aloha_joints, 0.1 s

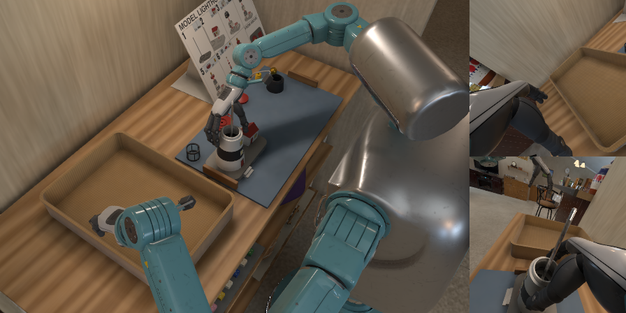R joints 103 32 -102 90 126 -47 -16, 481 -23 139, -37 17 -91, 41 91 1, 84, tips 15 -3 124, 21 96 125, 4 96 125. L joints 11 82 24 121 78 -83 28, 443 422 247, 0 0 -100, -100 0 0, 96, tips 15 12 123, 21 -106 124, 4 -106 125. Torso joints 250. Base. Camera 85 647 975, 32 -56 -77, -84 -53 4
[0.201, 1.430, 0.419, 2.113, 1.364, -1.454, 0.484, 1.00, 0.015, 0.012, 0.123, 0.021, -0.106, 0.124, 0.004, -0.106, 0.125, 1.805, 0.554, -1.777, 1.579, 2.199, -0.829, -0.272, 0.87, 0.015, -0.003, 0.124, 0.021, 0.096, 0.125, 0.004, 0.096, 0.125, 0.250, 0.000, 0.000, 0.000]

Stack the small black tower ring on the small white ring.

[0.201, 1.430, 0.418, 2.113, 1.364, -1.454, 0.484, 1.00, 0.015, 0.012, 0.123, 0.021, -0.106, 0.124, 0.004, -0.106, 0.125, 1.806, 0.552, -1.773, 1.568, 2.204, -0.838, -0.277, 0.87, 0.015, -0.003, 0.124, 0.021, 0.096, 0.125, 0.004, 0.096, 0.125, 0.250, 0.000, 0.000, 0.000]
